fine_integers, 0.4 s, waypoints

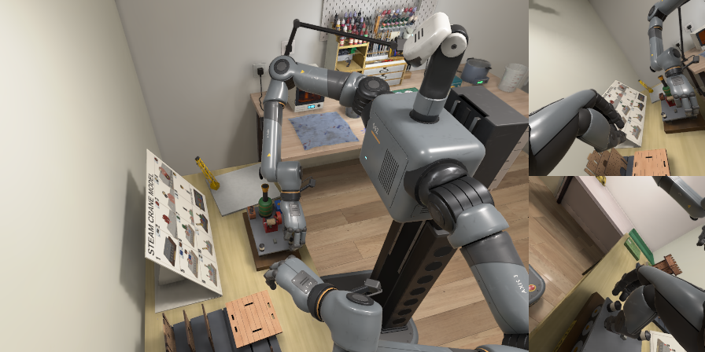R 362 2 86, 21 6 -98, -13 99 4, 40, tips 16 20 124, 26 76 124, 6 76 124, -13 42 61. L 436 263 297, 20 -36 -91, -54 74 -41, 4, tips 17 -36 124, 24 -57 124, 6 -56 125, -13 -57 121. Base. Camera 525 620 948, -9 -73 -68, -99 14 -1
36240,190,8635,-1841,29242,757,4002,1614,1952,12367,2621,7618,12433,560,7592,12408,-1335,4162,6096,43641,26320,29663,-9117,28517,-6314,370,1704,-3631,12366,2435,-5653,12437,560,-5648,12486,-1348,-5719,12096,0,0,0

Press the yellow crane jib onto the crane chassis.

38852,-779,14128,-2115,29274,665,4820,1661,1457,12318,2663,7905,12445,560,7892,12408,-1335,4062,6596,43633,26312,29640,-9120,28516,-6315,391,1695,-3606,12304,2444,-5647,12438,560,-5709,12467,-1400,-5787,12098,4,0,-2
